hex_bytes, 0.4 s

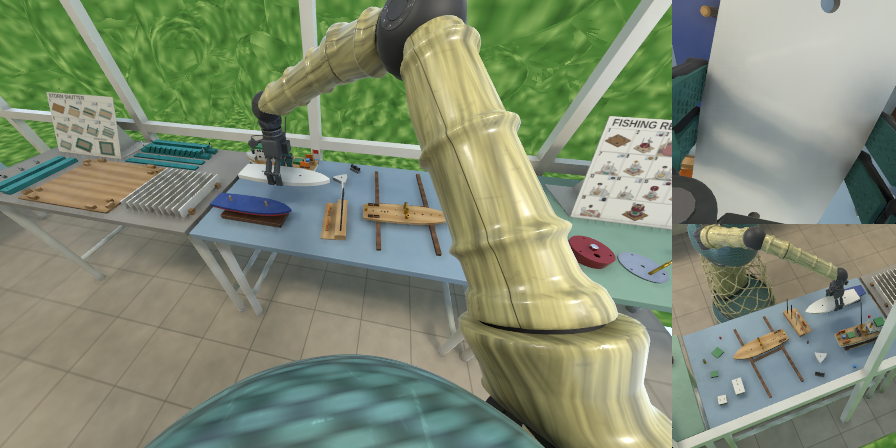R -202 455 712, 1 100 0, 20 0 98, 97. Base. Camera 1409, 0 71 71, 100 0 0

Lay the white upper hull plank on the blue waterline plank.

C0357C92E8017ED81B384800800800
